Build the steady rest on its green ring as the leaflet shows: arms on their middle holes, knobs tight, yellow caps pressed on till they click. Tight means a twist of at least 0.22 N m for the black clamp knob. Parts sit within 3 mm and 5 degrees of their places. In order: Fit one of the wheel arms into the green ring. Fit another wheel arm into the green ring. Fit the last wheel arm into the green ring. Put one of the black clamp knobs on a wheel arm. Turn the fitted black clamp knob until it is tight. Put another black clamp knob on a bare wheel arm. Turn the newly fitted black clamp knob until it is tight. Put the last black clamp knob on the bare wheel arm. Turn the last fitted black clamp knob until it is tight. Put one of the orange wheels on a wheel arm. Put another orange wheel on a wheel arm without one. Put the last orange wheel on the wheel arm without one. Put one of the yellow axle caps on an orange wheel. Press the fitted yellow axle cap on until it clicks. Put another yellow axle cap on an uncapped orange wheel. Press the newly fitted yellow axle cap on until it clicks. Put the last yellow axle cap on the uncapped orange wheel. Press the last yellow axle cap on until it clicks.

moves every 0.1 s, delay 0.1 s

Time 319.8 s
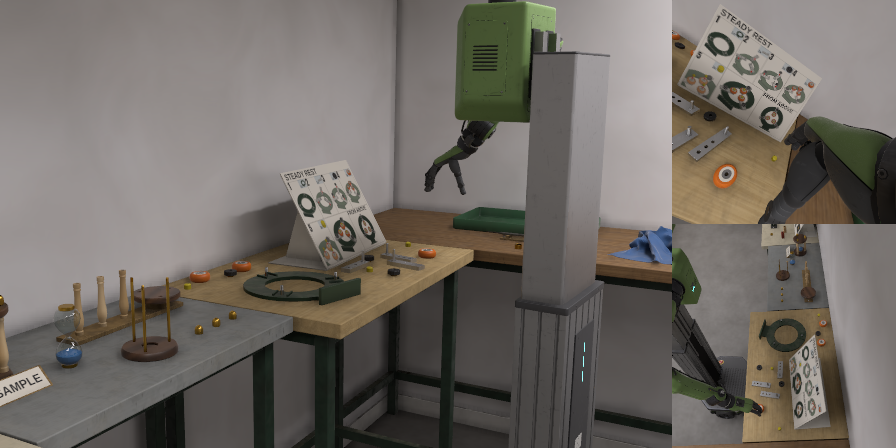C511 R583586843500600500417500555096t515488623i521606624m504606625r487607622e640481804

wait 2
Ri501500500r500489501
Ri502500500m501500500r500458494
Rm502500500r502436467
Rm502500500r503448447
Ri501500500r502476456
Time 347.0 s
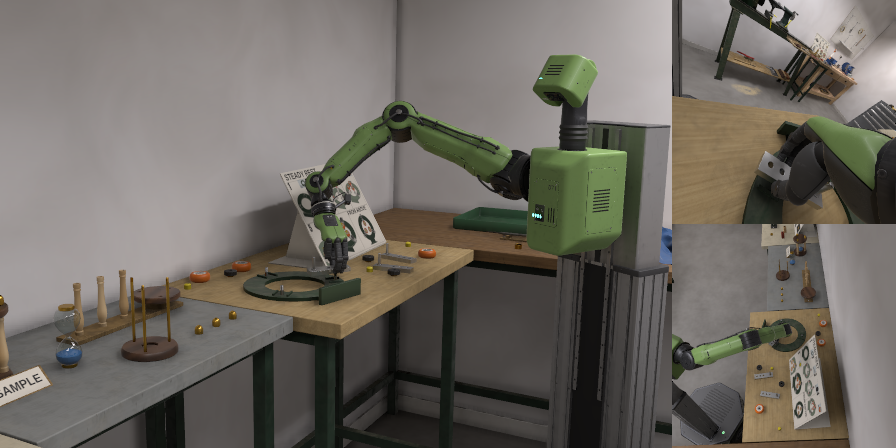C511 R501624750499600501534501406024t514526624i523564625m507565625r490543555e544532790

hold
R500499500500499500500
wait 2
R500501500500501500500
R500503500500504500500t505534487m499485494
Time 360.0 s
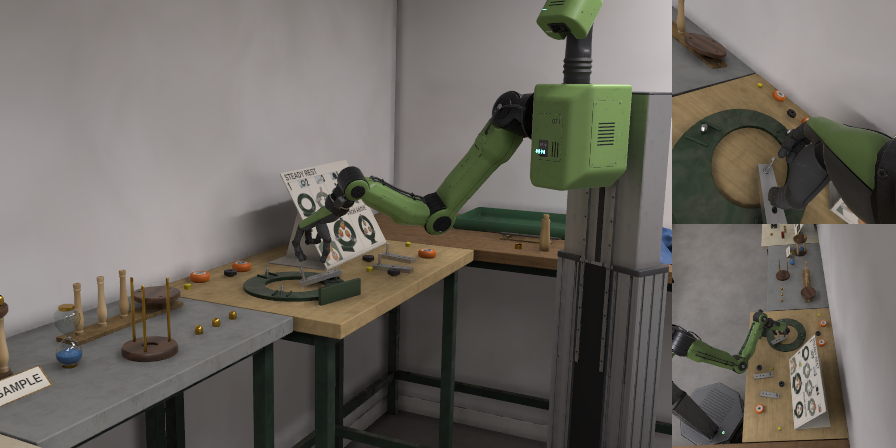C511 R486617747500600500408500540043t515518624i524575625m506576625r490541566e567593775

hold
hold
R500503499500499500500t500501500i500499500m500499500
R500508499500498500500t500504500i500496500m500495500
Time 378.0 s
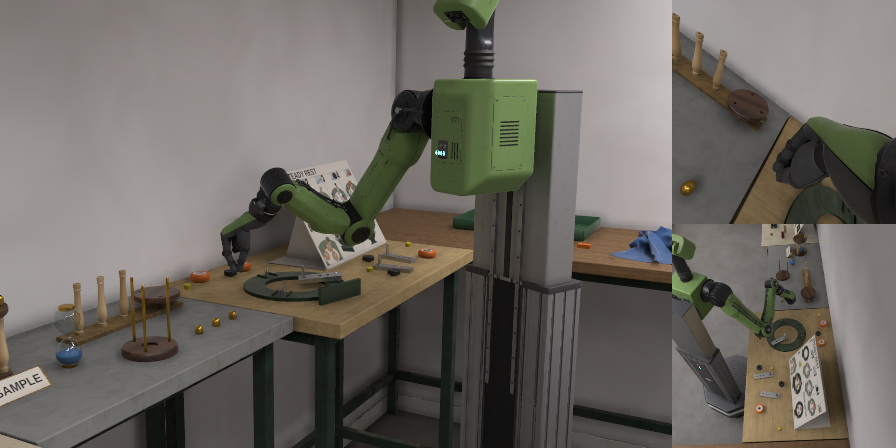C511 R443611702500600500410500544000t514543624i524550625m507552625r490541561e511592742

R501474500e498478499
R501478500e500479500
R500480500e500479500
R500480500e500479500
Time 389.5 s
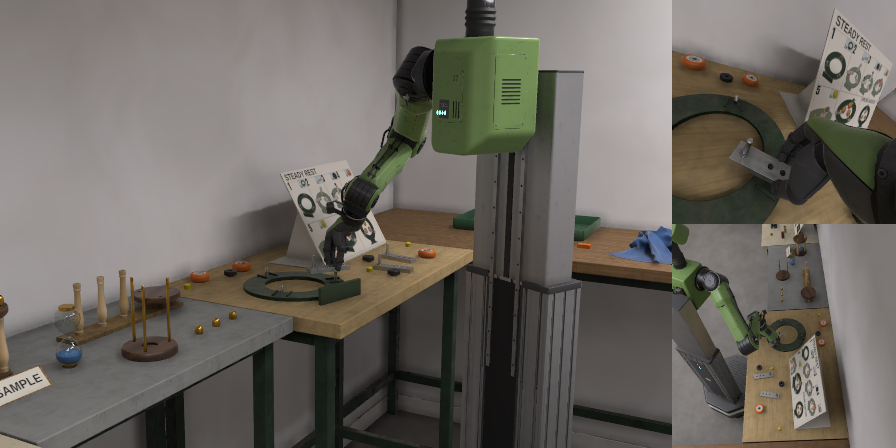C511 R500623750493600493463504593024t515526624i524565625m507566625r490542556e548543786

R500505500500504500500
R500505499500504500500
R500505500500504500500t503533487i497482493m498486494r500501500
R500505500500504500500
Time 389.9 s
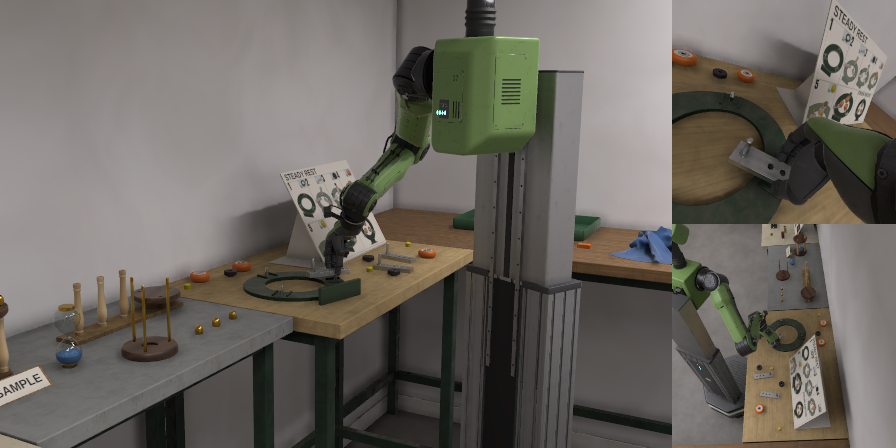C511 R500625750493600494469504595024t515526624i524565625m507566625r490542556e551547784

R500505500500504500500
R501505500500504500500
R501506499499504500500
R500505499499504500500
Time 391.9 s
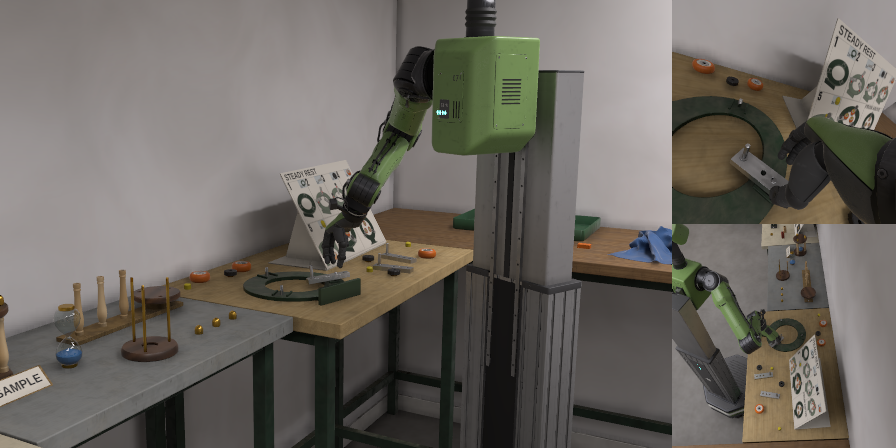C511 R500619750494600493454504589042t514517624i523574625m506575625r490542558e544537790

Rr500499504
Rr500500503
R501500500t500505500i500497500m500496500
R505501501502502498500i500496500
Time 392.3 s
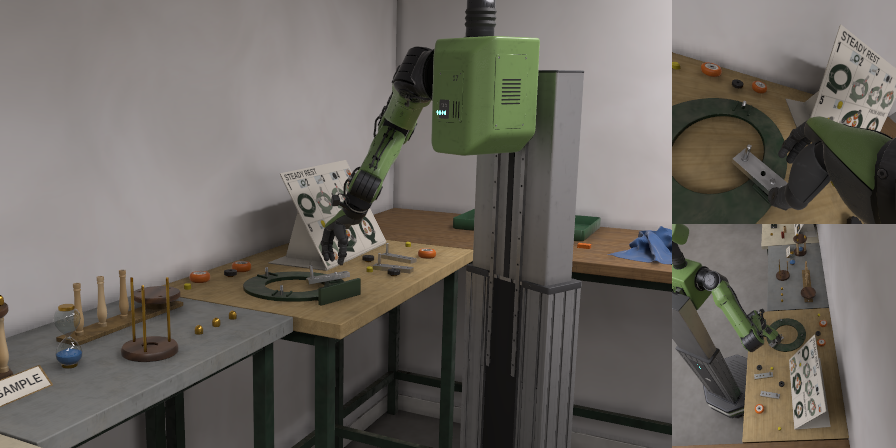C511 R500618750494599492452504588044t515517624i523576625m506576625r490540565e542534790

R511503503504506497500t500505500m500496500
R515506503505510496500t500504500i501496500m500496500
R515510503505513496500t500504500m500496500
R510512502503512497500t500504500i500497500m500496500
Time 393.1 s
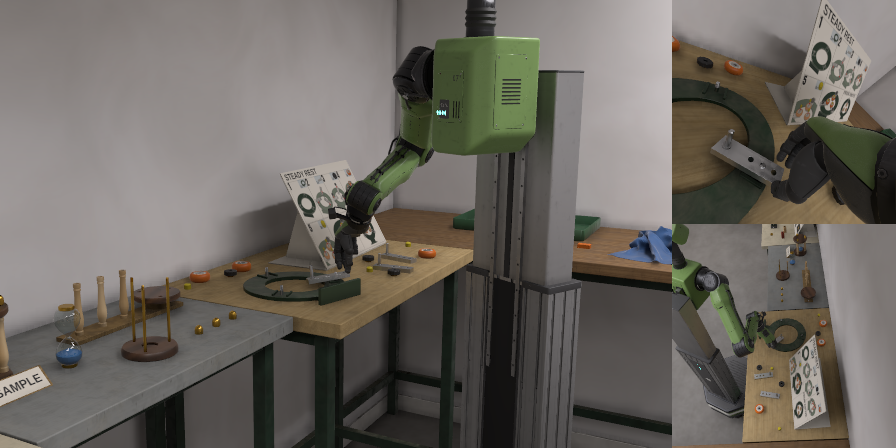C511 R507624752500600500472500596025t515527624i524568625m506566625r490540566e554548783

Rt500504500i500497500m500496500
Rt500504500i500497500m500496500
R500501500t500504500i500496500m500496500
R500503500500502500500t500504500i500496500m500496500
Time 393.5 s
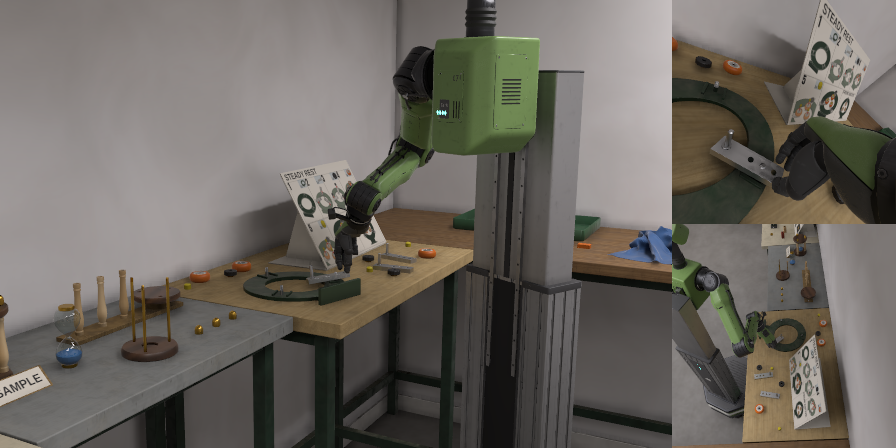C511 R507624752500600500473500596016t515531624i524564625m506561625r490540566e554549783

R500505500500503500500t500504500i500496500m500496500
R500506499500503500500t500504500i500496500m500496500
R500506499500503500500t500504500i500496500m500496500
R500505500500503500500t500504500i500496500m500496500
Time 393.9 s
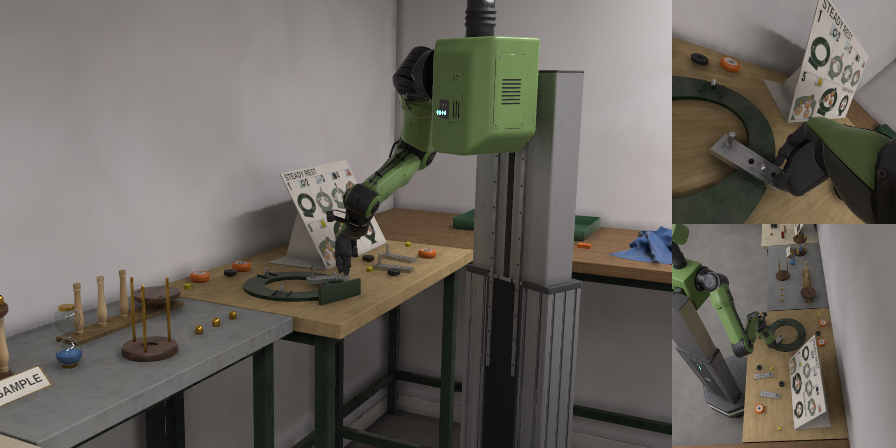C511 R507626752500600500476500597007t515536624i524559625m506557625r490540566e555551781

R500505500500503500500t500504500i500496500m500495500
R500500501500500500500t500504500i500496500
Rt500503500i500496500
Rt500501500i499499500
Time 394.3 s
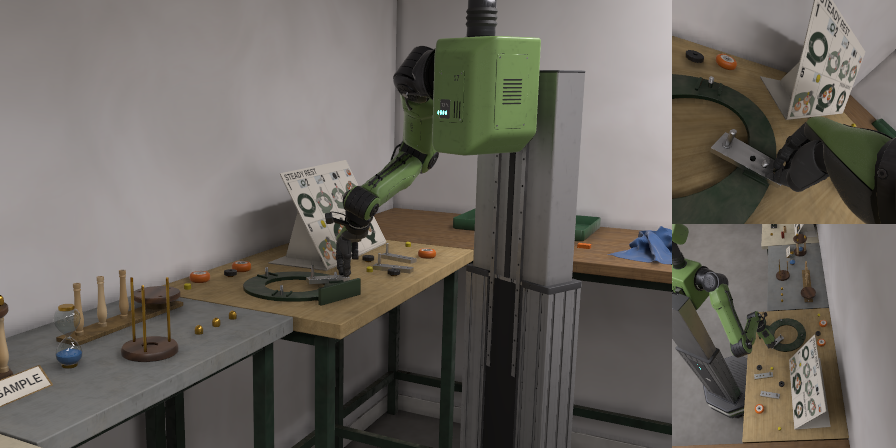C511 R507627751500600500479500598000t515541624i524554625m506552625r490540566e555552780

Rt500505499i499499500m500497499r500500499
Rr500500497
hold
R499496501500498500500t500502499i500500499m500499499
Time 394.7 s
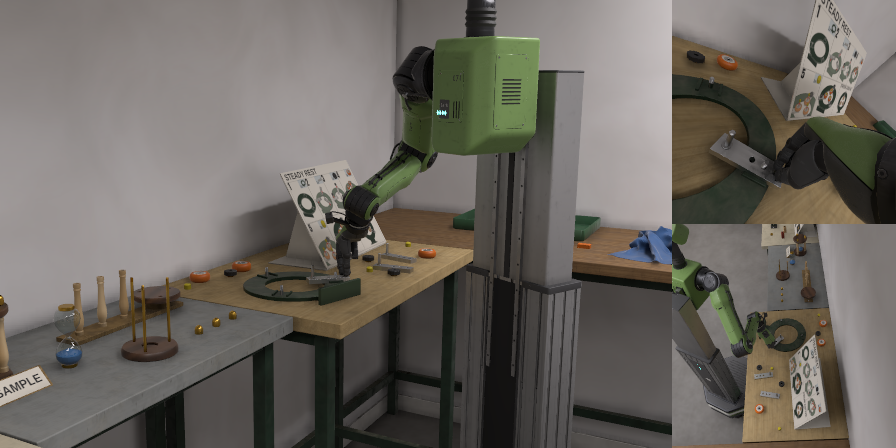C511 R507627752500600500479500598000t515542625i523553625m506551625r490540565e555552781

R499485502501491500500t500492501i501509501m500509501r500500501
R499477501501486500500t500478500i501518501m500519501r500500502
R500476500500485500500t500473500i501525500m500522500r500500503
R501480499500488500500t500478499i500519499m500522499
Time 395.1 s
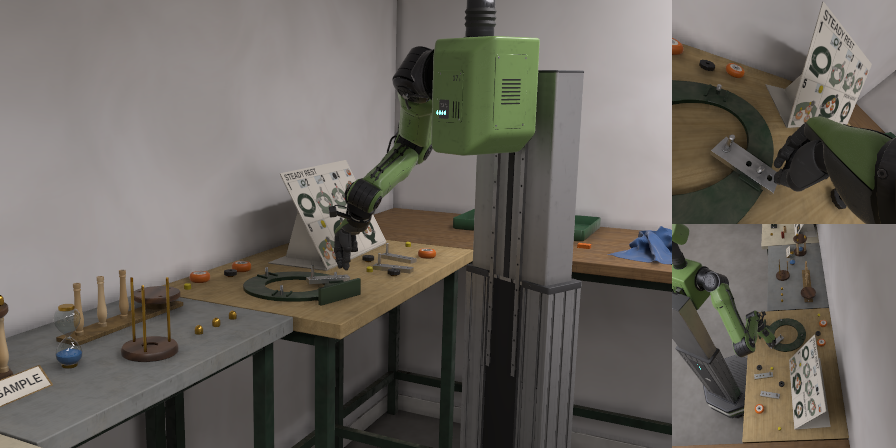C511 R506621752500600500468500595009t515535625i524561626m506559626r490540564e552545785

R501490499500494500500
Ri499504500
R500500499
hold
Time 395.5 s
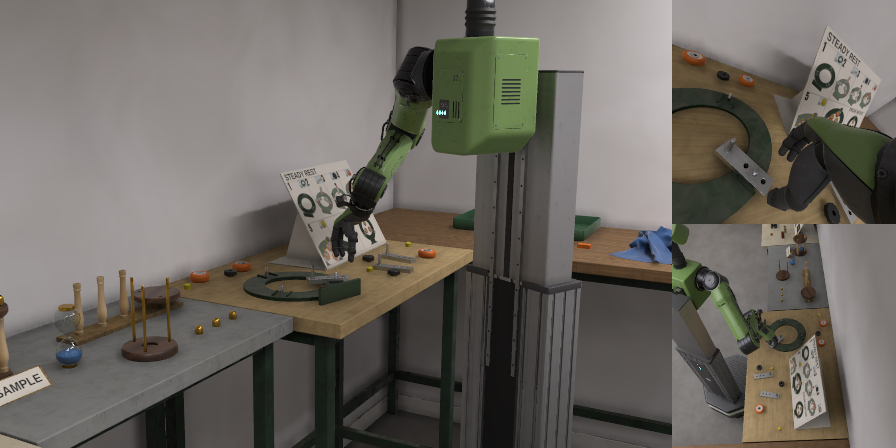C511 R507616752500600500457500590051t515514624i524580625m506580625r490540566e547538789

B500500498
B500500489
B500500475
R501500501 B500500460
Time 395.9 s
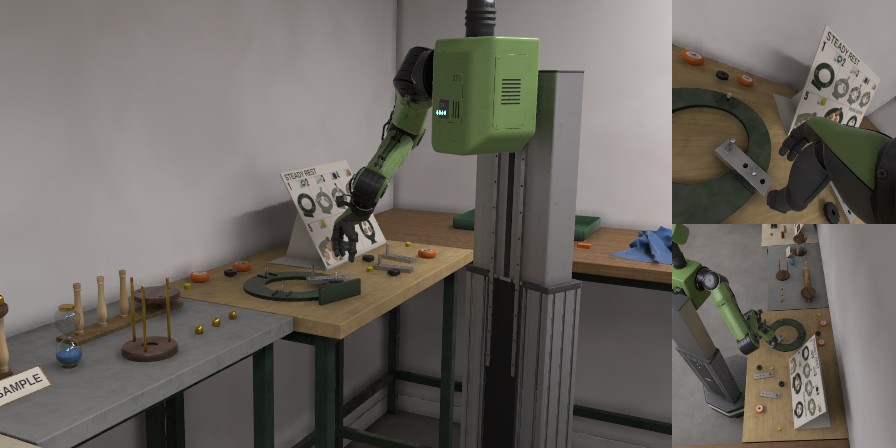C511 R507616753500600500458500591052t515513624i523580626m506581625r490540566e549538790

B500500448
B500500439
R501500500 B500500432
B500500428
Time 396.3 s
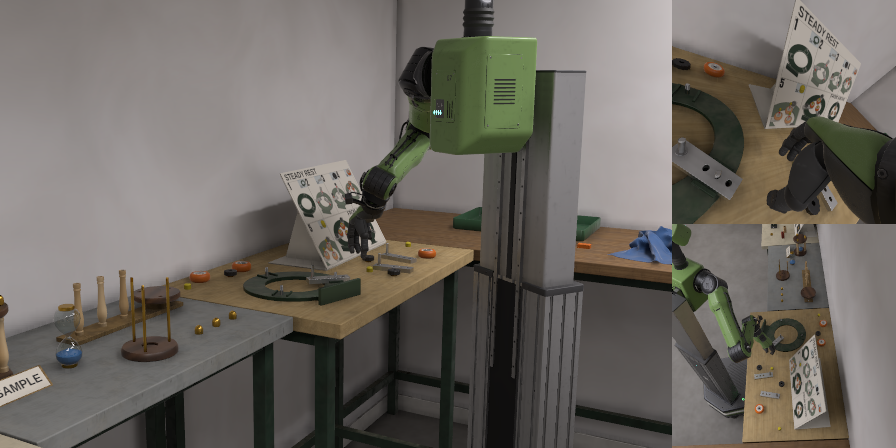C511 R518616764500600500472500596052t515513624i523580626m506581625r490540566e564538794

B500500427
B500500430
B500500436
B500500445
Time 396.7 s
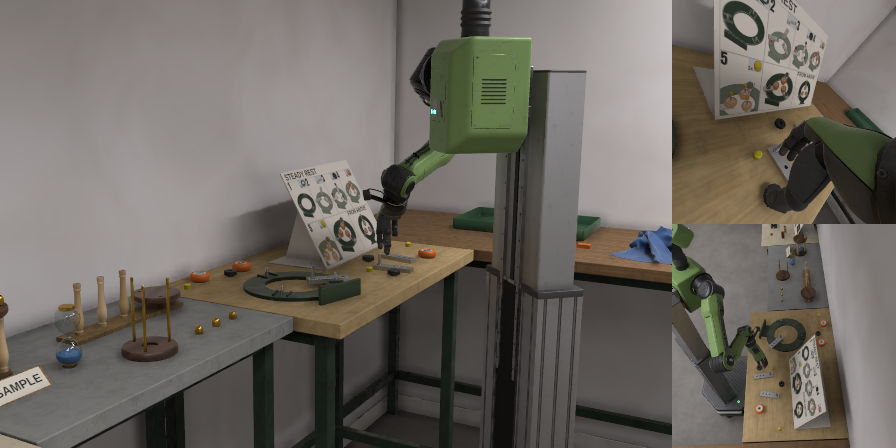C511 R534616775500600500491500600052t515513624i523580626m506581625r490540566e588538797

B500500456
B500500468
B500500483
R499500499
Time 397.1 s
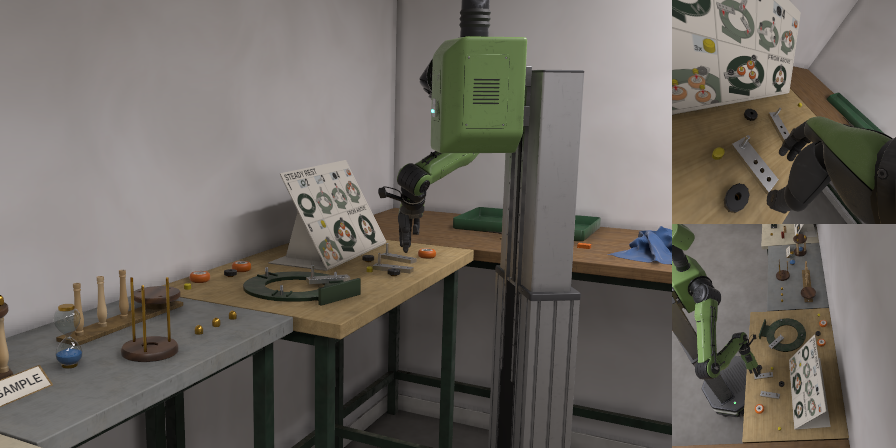C511 R549616783500600500508500600052t515513624i523580626m506581625r490540566e603538795

hold
hold
hold
R500500500
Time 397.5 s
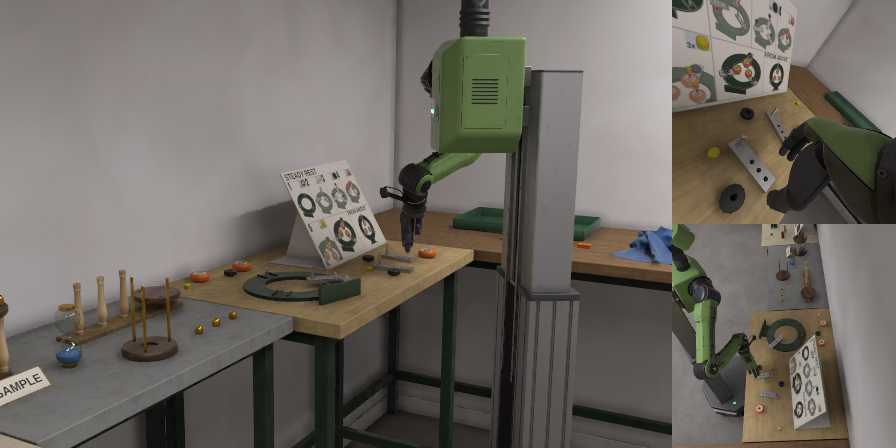C511 R550616783500600500508500600052t515513624i523580626m506581625r490540566e604538795

hold
hold
R500497500
R500491500e500491500
R500485500e501484499
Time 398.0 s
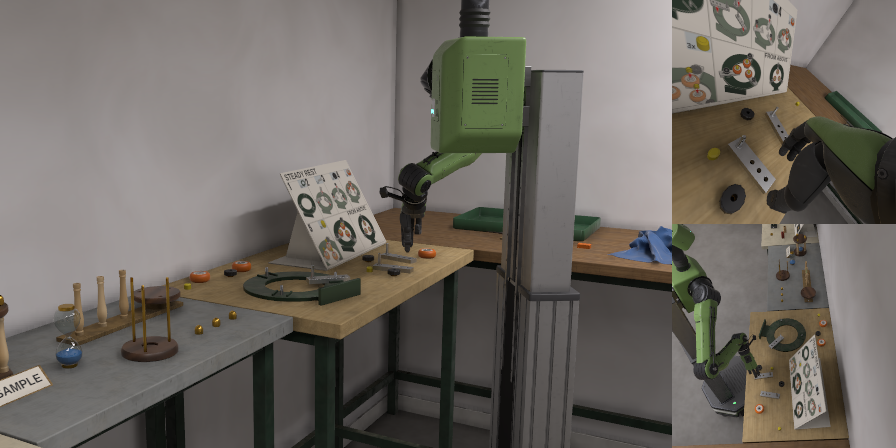C511 R550616783500600500508500600052t515513624i523580626m506581625r490540566e604538795

R500482500e501482499
R500486500e500486499
R500493500e500493499
hold
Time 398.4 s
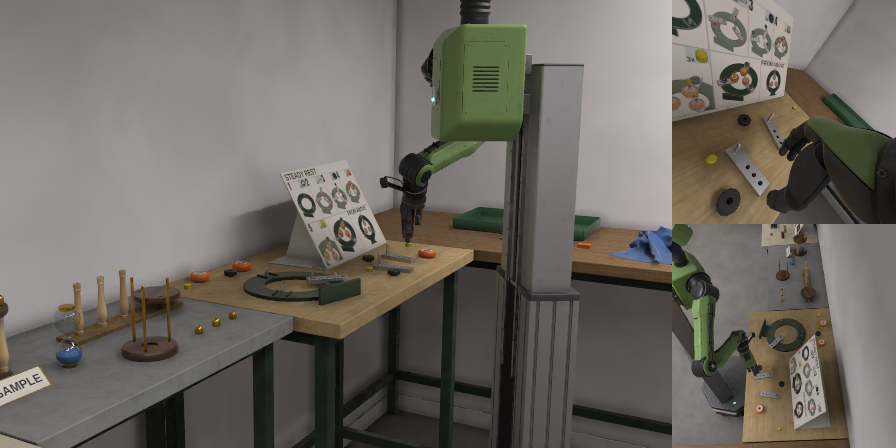C511 R550609783500600500508500600052t515513624i523580626m506581625r490540566e604531795

hold
R499508503500501500500
R498516507
R497518509500502500500
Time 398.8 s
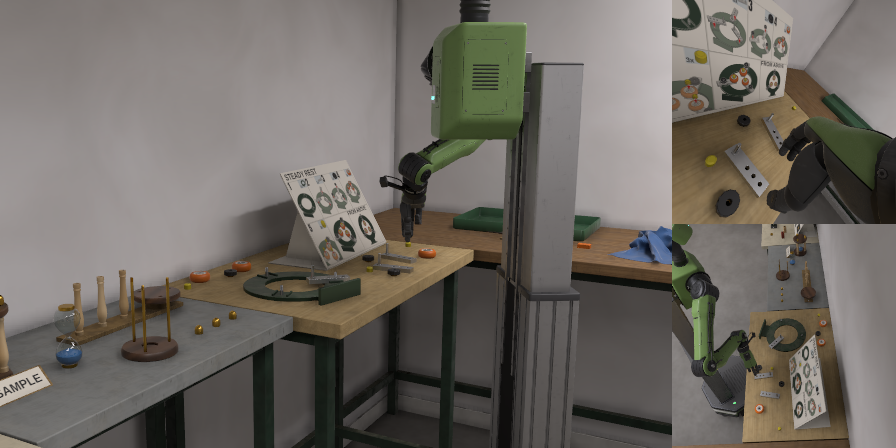C511 R550609783500600500509500600052t515513624i523580626m506581625r490540566e604531795

R497516508500503500500
R498510505
hold
hold
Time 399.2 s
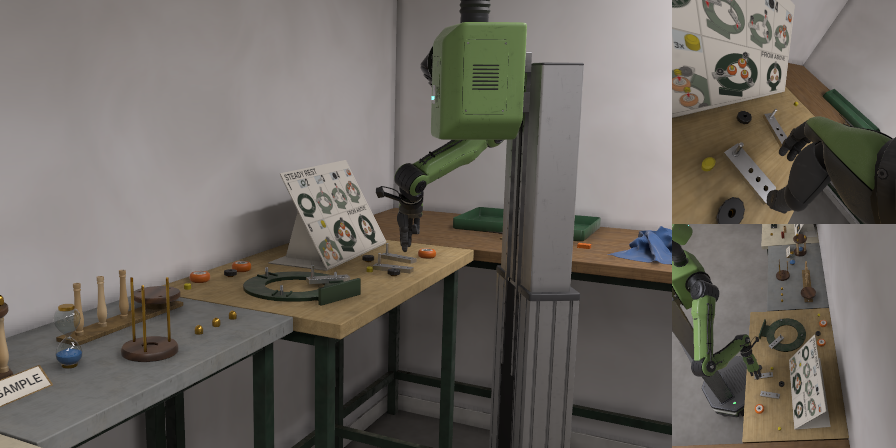C511 R549617787500600500512500599052t515513624i523580626m506581625r490540566e604536792

hold
hold
R495508501500503500500
R491517503500507500500
R492527503500513500500
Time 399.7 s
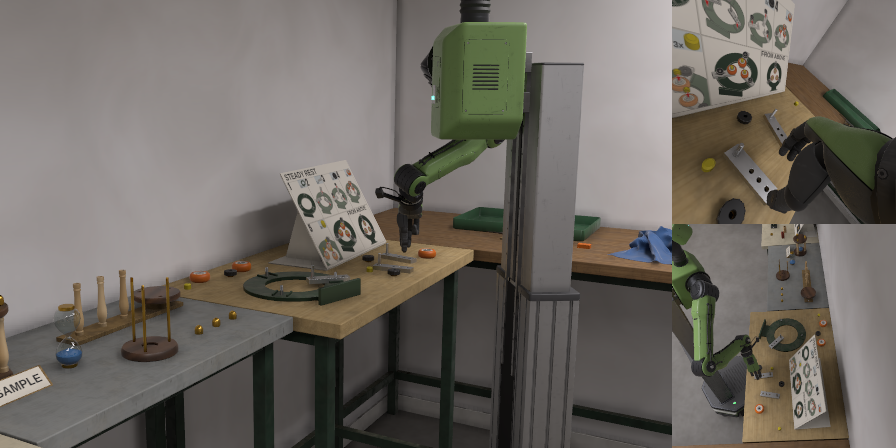C511 R548618787500600500514500599052t515513624i523580626m506581625r490540566e604537791

R496532501500518500500
R498527499500516500500
R500517498500510500500
R501507499
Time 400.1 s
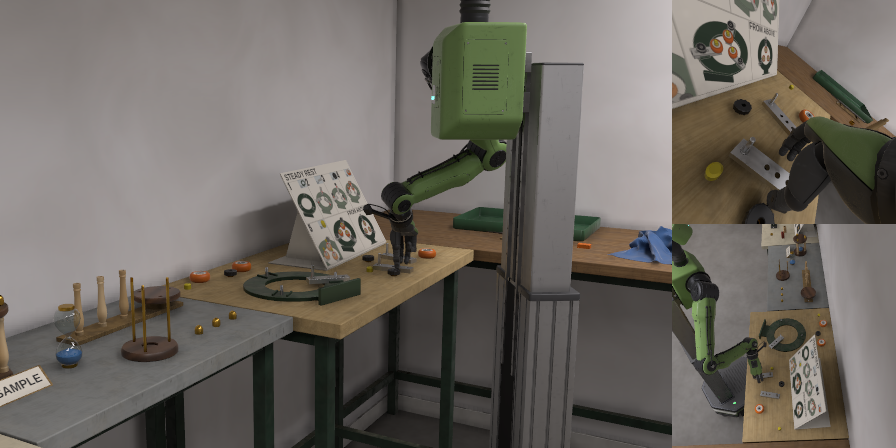C511 R545630788500600500535500594052t515513624i523580626m506581625r490540566e602551780

R500502500500501500500
hold
hold
Rt500505500i500496500m500496500
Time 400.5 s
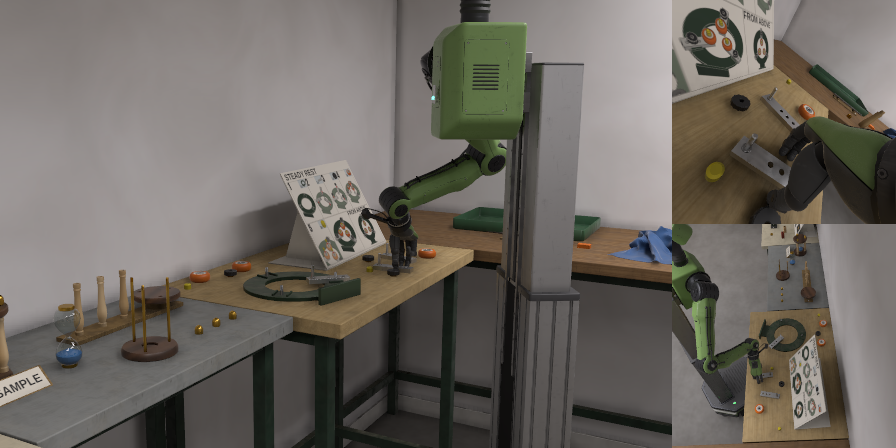C511 R546632788500600500539500592052t515514624i523580626m506581625r490540566e601553778

Ri500495500m500495500
Rt500505500i500495500m500495500
Rt500504500i500495500m500495500
Rt500504500i500495500m500495500
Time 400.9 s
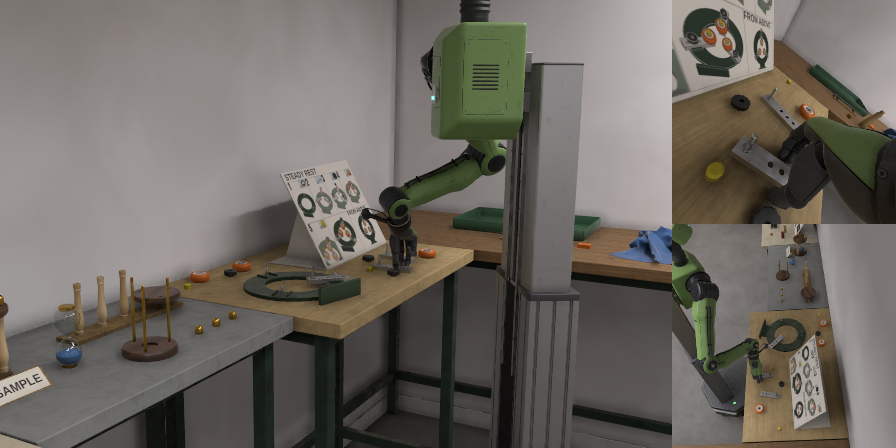C511 R546632788500600500539500592042t515518624i523575626m506576625r490540566e601553778

Ri500495500m500495500
Rt500504500i500494500m500495500
Rt500504500i500495500m500495500
Rt500504500i500494500m500495500
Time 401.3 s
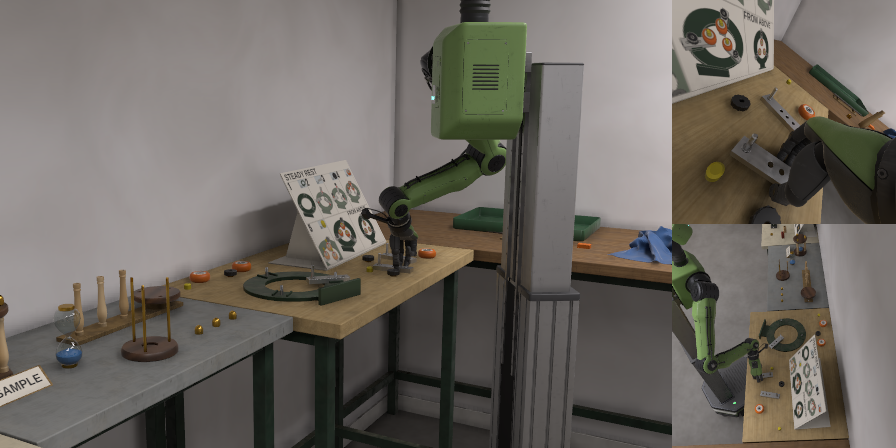C511 R546632788500600500539500592032t515522624i523569626m506569625r490540566e601553778

Rt500504500i500494500m500495500
Rt500499500i500499500m500495500
Rt501512497i499494498m500495498r500500499
Rt502526492i498488496m499490496r500500497
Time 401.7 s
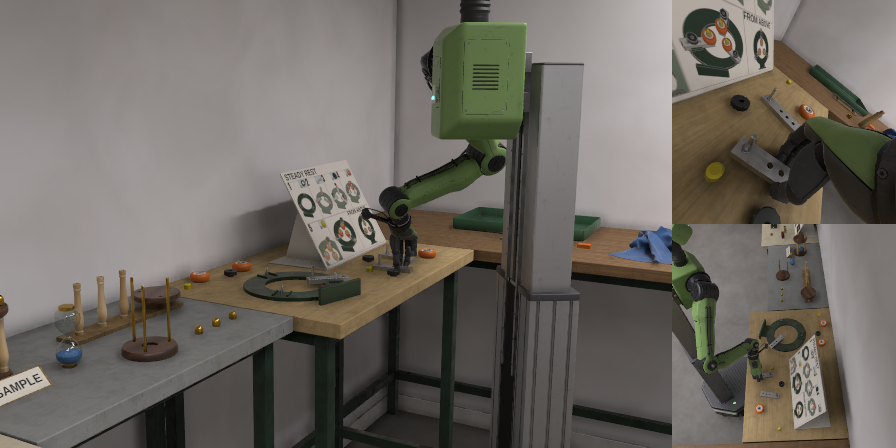C511 R546632788500600500539500592028t515523625i524566626m506565626r490540566e601553778

Rt503537486i498483494m499486493
Rt503535487r500500497
Ri498481494m500484493r500500497
hold
